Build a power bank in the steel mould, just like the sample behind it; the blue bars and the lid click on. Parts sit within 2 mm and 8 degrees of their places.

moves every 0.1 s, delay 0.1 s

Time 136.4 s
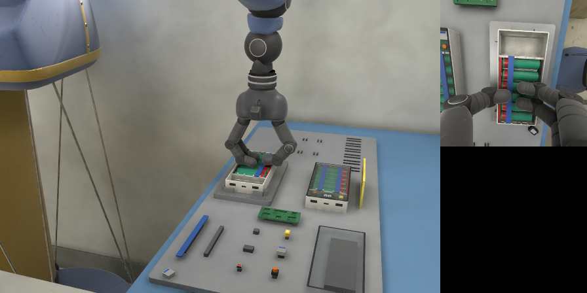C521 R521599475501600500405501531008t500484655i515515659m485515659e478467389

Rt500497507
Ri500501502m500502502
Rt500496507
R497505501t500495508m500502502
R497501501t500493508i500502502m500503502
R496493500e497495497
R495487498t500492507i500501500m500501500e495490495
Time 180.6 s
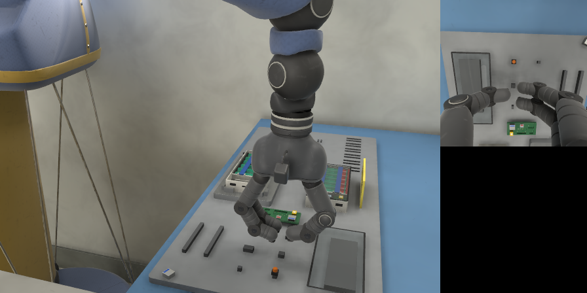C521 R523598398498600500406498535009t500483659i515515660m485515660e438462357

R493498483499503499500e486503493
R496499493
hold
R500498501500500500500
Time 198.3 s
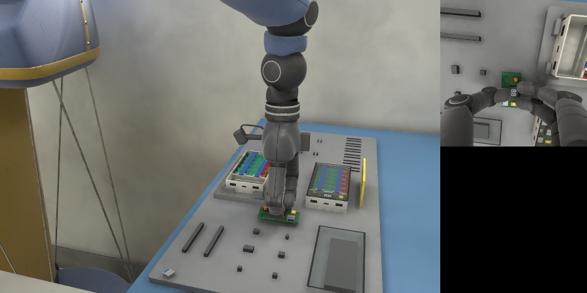C521 R527603431501600495526505596009t500483659i515515661m485515660e458466369

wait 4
Ri500500499
hold
hold
hold
R499493501
R498488500500501500500
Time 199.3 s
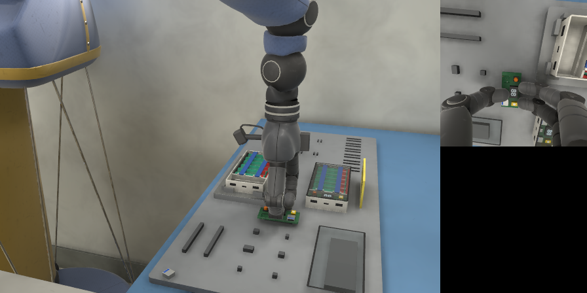C521 R527603431501600495526505596014t500481659i515518660m485518660e457466369

R493487495501502500500
R485490488501504500500
R472493477501507500500
R461496469501510500500e458502474
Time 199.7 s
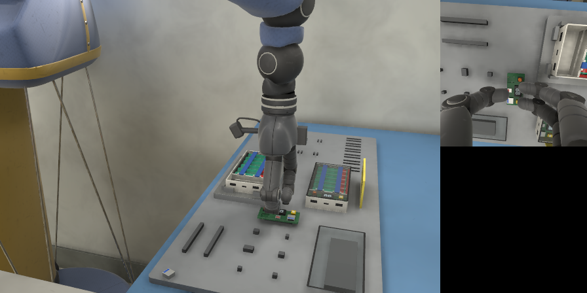C521 R524599428501600496529504596014t500481659i515518660m485518660e453464366

R454498462501512501500e448503470
R452499459501513501500e441506469
R451499459501513501500e436509470
R450499459501512500500e434508474
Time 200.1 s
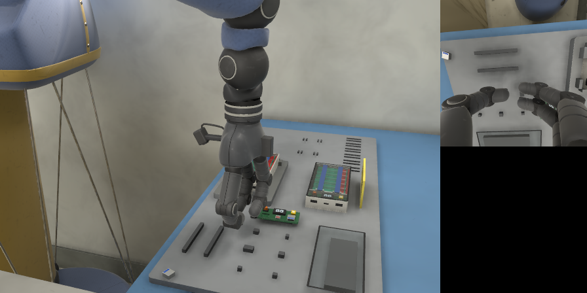C521 R508598415501600497542502591014t500481659i515518660m485518660e431465353

R451498460501512500500
R454498461501512501500
R462499469501510501500
R473499478501507500500
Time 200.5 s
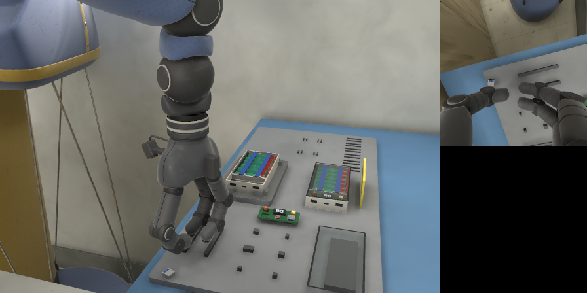C521 R485598395500600499560500580014t500481659i515518660m485518660e403469343

R486500489500504500500
R495500496
R499500500
hold
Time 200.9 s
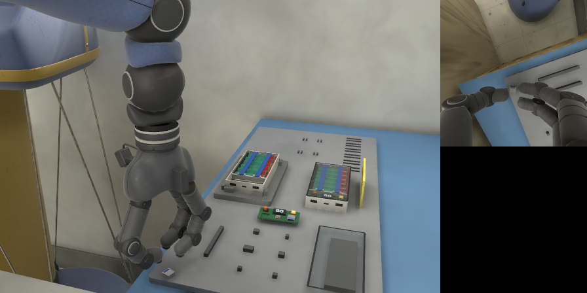C521 R478599389501600500565499576014t500481659i515518660m485518660e391471341

hold
hold
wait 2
R499501501500498500500
R498504501500496500500
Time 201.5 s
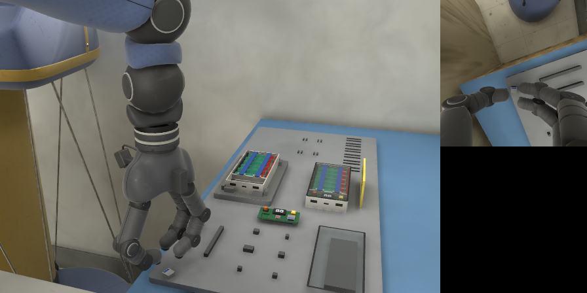C521 R478599388500600500565500576014t500481659i515518660m485518660e391471341

R498509501
R498513501500498500500
R498512501
R499507501
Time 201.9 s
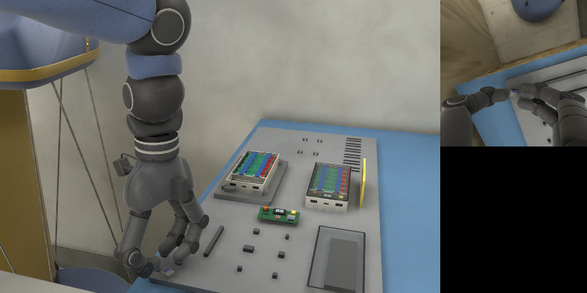C521 R477603388500600500562500578014t500481659i515518660m485518660e392472341

hold
hold
Rt500505499i500496500m500495499
Ri500495500
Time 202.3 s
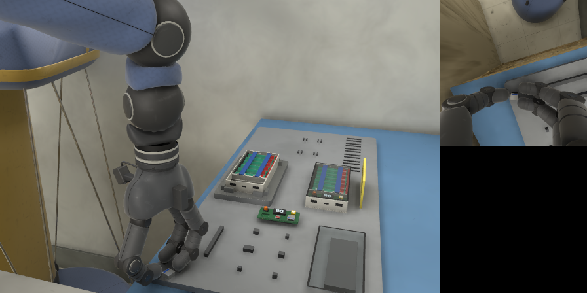C521 R477605388500600500562500579014t500481659i515518660m485518660e393473341

Rt500505500m500495500
Rt500503500i500495500m500495500
Rt500498500i500495500m500501500
Ri500495500m500500499
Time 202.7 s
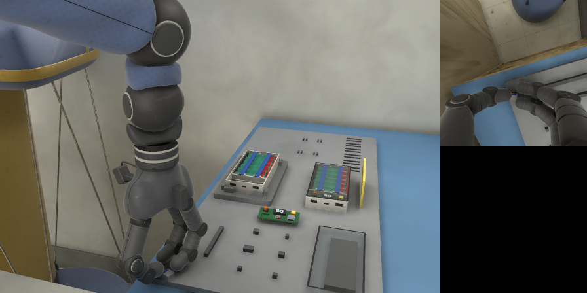C521 R477605388500600500562500579006t500485659i515513660m485514661e392473341

Rt500500499i500501500m500498499
Rt500503499i500500499m500497499
Rt500505499i500500499m500496499
Rt500501500i500499500m500499500
Rt500502499i500498500m500497499
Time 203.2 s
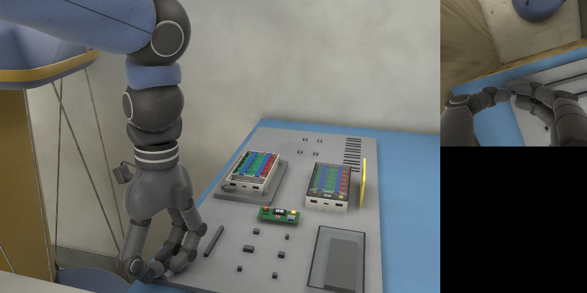C521 R477605388500600500562500579004t500484659i515510659m485514660e392473341

Rt500503498m500496498
Ri500498499
Rt500504498i500498499
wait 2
R500494502
R500489502500499500500
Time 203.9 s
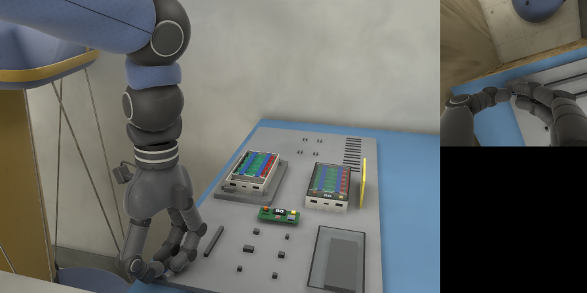C521 R477605388500600500562500579003t500485659i515507659m485514661e392473341

R504483504499494501500
R508481507499487502500
R516486513499477504500
R522494518499468505500
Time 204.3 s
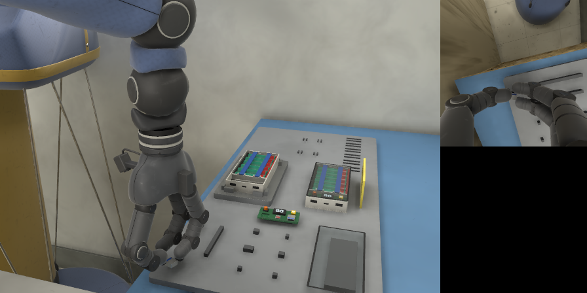C521 R479599390499600500554501584002t500485659i515507659m485514661e394471341

R527498521498463505500e555489514
R528498522497460505500e557488517
R528497522496459504500e553490518
R526498522495459503500e549492519
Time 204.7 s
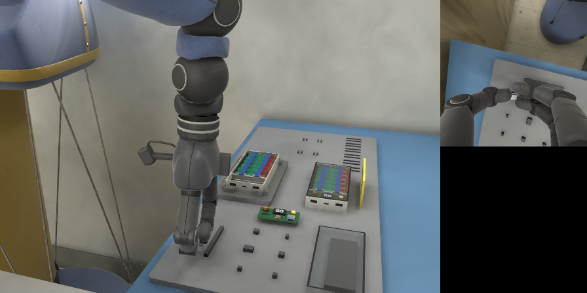C521 R488598396494600496513505599002t500485659i515507659m485514661e416467347

R526498522495459503500e548490521
R526499522494460502500
R527499522494460501500
R526499522494460501500
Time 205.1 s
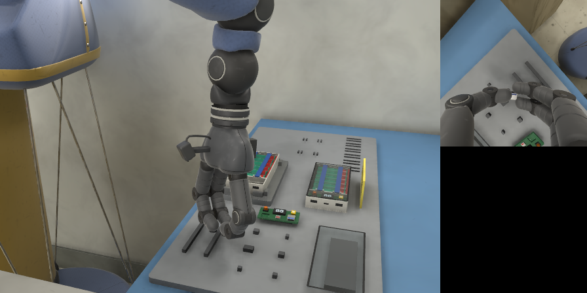C521 R501598406495599484448511584002t500485659i515507659m485514661e436463356

R525498522494460500500e528494517
R523498521495461499500e520494513
R519498517496468498500e512498508
R513499512497477498500e506500504
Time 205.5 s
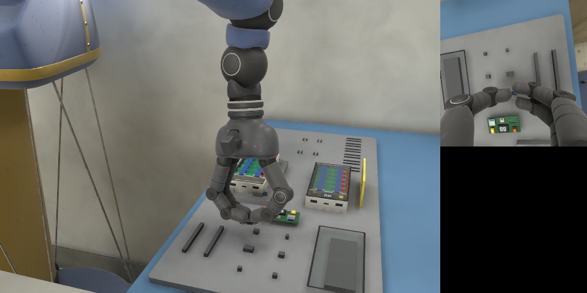C521 R511598413504597477413515547002t500485659i515507659m485514661e449460364

R507500508499487498500
R503500504500495499500
hold
hold
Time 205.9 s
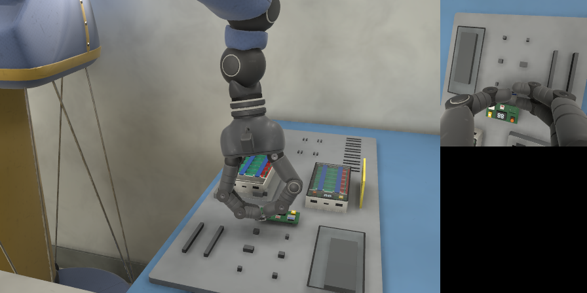C521 R517599418513596476403518519002t500485659i515507659m485514661e451459365

hold
Rt500503498m500494497
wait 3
R500500505
R501500509
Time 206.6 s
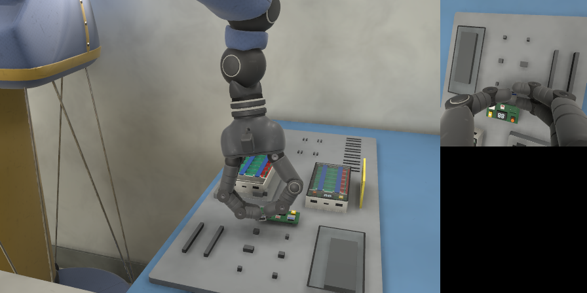C521 R517599418513596476403518519002t500485659i515507659m485514661e451459365

R503501516
R505502520
R504502518
R502501512
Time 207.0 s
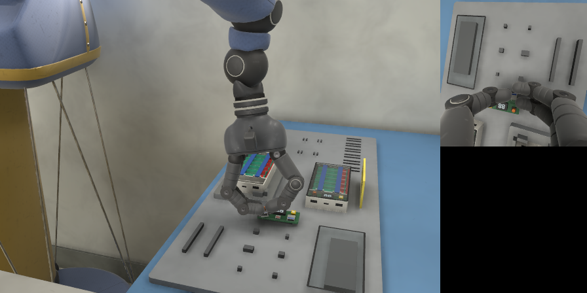C521 R519600424513596476403518519002t500485659i515507659m485514661e456460368

R500501507500500499500
R499502503
hold
R500500501
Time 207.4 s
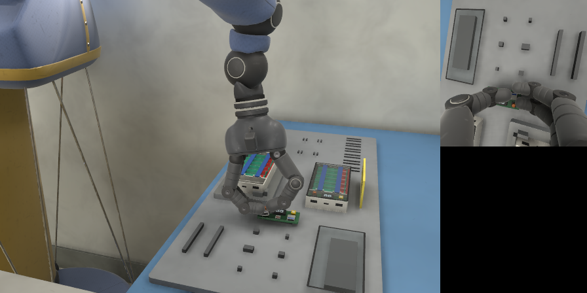C521 R519601426514596476404518519002t500485659i515507659m485514661e458461370

R499500502
R498499503
R498498503
R499498503
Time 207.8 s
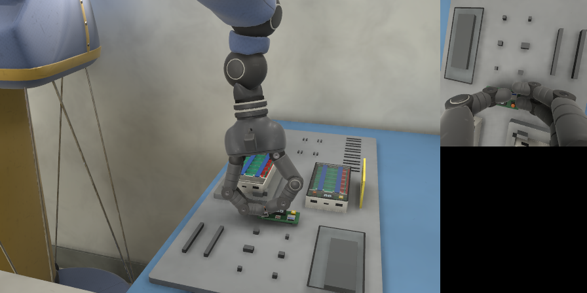C521 R519602427514596476404518519002t500485659i515507659m485514661e458462370

R499499502503500502500
R500499500505500503500
R500499499506500504500
R500499500507500504500
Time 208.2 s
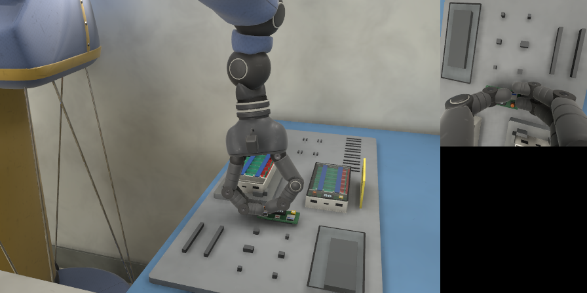C521 R519602427511598481403515520002t500485659i515507659m485514661e457462369

R500499500507500503500e490501493
R500499500506500503500
R500499500506500503500
R500499500505500503500t500502499m500496497
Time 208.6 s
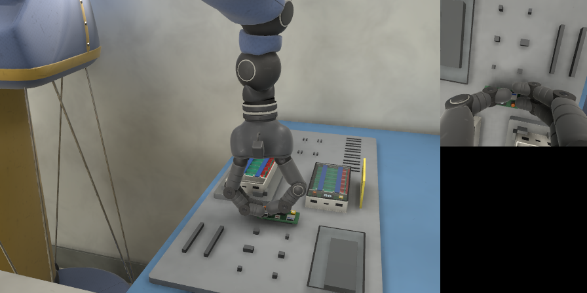C521 R519602427506599490402508521002t500485659i515507659m485514661e453462366

R499499500503500502500t500501500m500498499
Rt500499500i500501500m500501500
Rt500498500i500503500m500503500
Rt500496499i500504500m500504500
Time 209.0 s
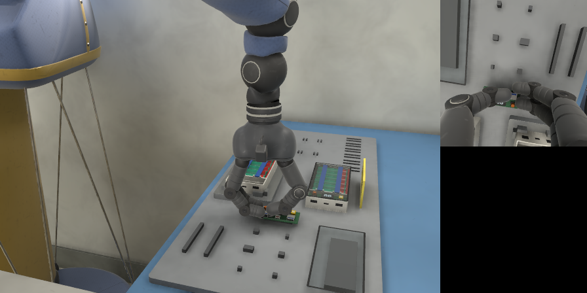C521 R519602427503600494402504521003t500485659i515507658m485514661e452463365

Rt500497500i500508501m500503500
Ri500507501m500501500
Ri500506501
hold
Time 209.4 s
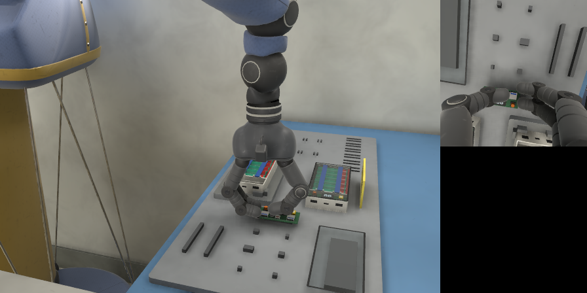C521 R519602427503600494402505521012t500481659i515515659m485517661e451463365

hold
hold
R499493501t500493500i500508501m500507500
R499488501500501500500t500487501i500513500m500512499
R500485502501506500500
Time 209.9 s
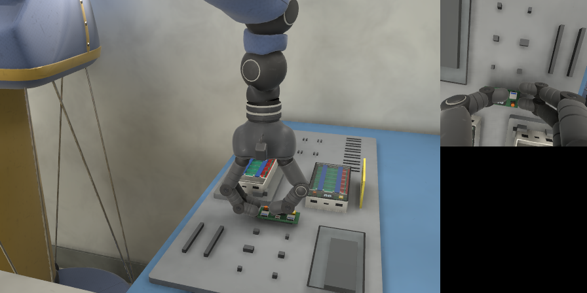C521 R519601427503600494402505521020t500478659i515520660m485520661e451462365

R501486503501512500500
R504490503501523500500t500498499m500503500
R505496503501532501500t500500499
R506499503501538501500e506507503
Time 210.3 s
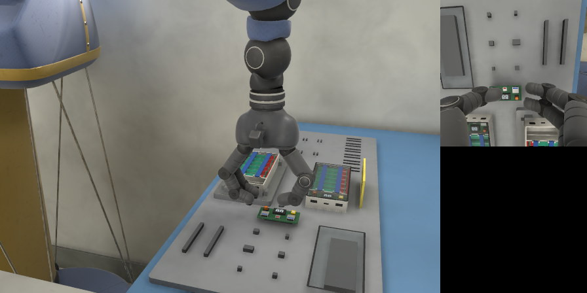C521 R520597427502600495411504545038t500469659i515529660m485529660e450461364

R506499503501540500500e504507502
R506498503502541499500e501508500
R506498503502542499500e500510499
R506498503502542499500e500510499
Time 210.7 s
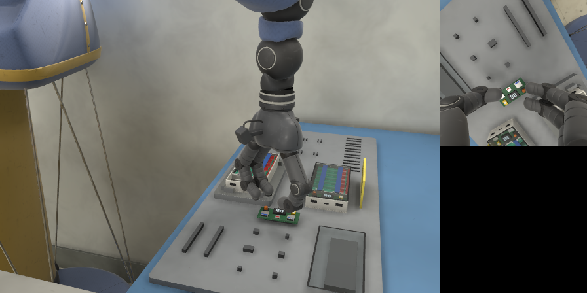C521 R523597428499600497451502587038t500469659i515529660m485529660e452464365

R505499503501541499500e499510498
R505498502501539499500e498510498
R504499503501534499500e498510498
R503499503501525499500e498507498
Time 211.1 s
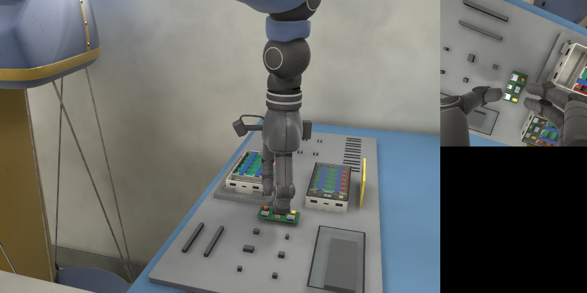C521 R525597429499600499501501600038t500469659i515529660m485529660e452467365

R502498502501516499500
R500498502500508499500
hold
R500498502500500500500
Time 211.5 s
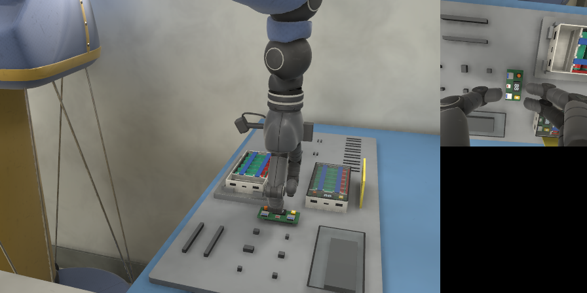C521 R526597429500600500528500596038t500469659i515529660m485529660e451469364

R500499501
hold
hold
R499498501
hold
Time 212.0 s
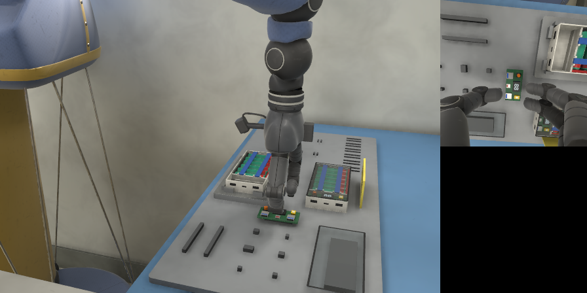C521 R527597429500600500528500596038t500469659i515529660m485529660e452469364

hold
R498501501
R498506501500501500500
R498512501
R499515501
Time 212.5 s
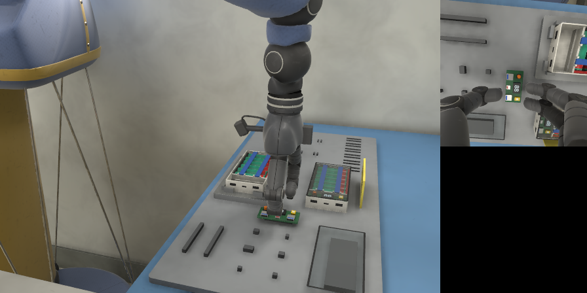C521 R526599429500600500528500596038t500469659i515529660m485529660e451470364

R499513501
R499508501
R499503501
hold
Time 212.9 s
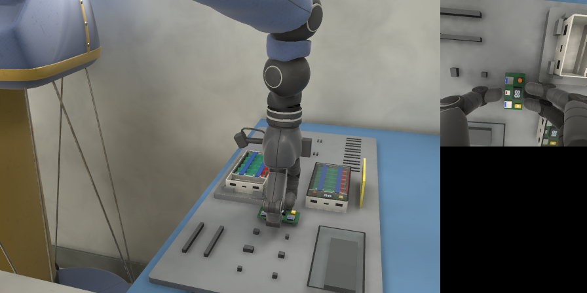C521 R526604429500600500529500596038t500469659i515529660m485529660e452473365

hold
Rt500506500i500495500m500495500
hold
Ri500495500
Rt500502500i500495500m500495500
